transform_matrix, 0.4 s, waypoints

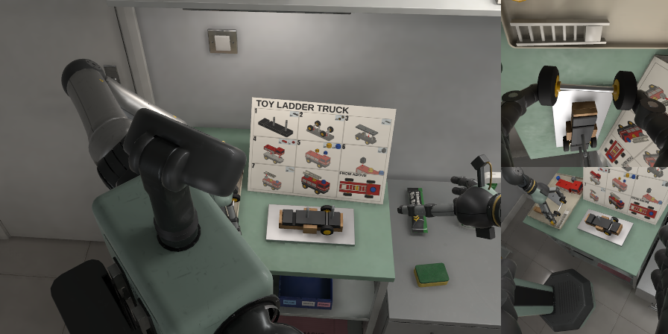R 549 -107 511, -9 78 -61, 97 -8 -24, 126, tips 0 -75 145, 23 74 147, 0 74 147, -23 74 147. L 348 362 113, 33 -3 -94, 60 78 18, 79, tips 0 51 145, 23 -79 144, 0 -46 146, -23 -82 144. Base. Camera -109 -486 1443, 34 54 -77, 83 -56 -3
right matrix: 0.236 0.968 -0.087 0.549 0.616 -0.079 0.784 -0.107 0.752 -0.239 -0.615 0.511; gripper: 0.126; thumb: 0.000 -0.075 0.145; index: 0.023 0.074 0.147; middle: 0.000 0.074 0.147; ring: -0.023 0.074 0.147
left matrix: -0.734 0.596 0.327 0.348 0.622 0.783 -0.030 0.362 -0.274 0.181 -0.945 0.113; gripper: 0.079; thumb: 0.000 0.051 0.145; index: 0.023 -0.079 0.144; middle: 0.000 -0.046 0.146; ring: -0.023 -0.082 0.144
base: 0.000 0.000 0.000

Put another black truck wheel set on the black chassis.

right matrix: 0.235 0.968 -0.086 0.549 0.615 -0.079 0.785 -0.107 0.753 -0.238 -0.614 0.511
left matrix: -0.727 0.607 0.320 0.446 0.606 0.787 -0.115 0.306 -0.322 0.110 -0.940 0.108; gripper: 0.065; thumb: 0.000 0.028 0.143; index: 0.023 -0.078 0.145; middle: 0.000 -0.012 0.141; ring: -0.023 -0.081 0.144
